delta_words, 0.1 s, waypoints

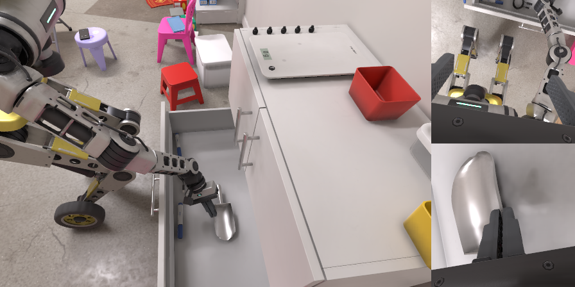R 15 904 374, 44 78 -45, -89 44 -10, 2. L -184 142 632, 0 100 0, 12 0 -99, 110. Camera 942, 2 79 61, 100 -3 0

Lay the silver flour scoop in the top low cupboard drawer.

R right 1 down 8 tipaway 0 close 2 L right 0
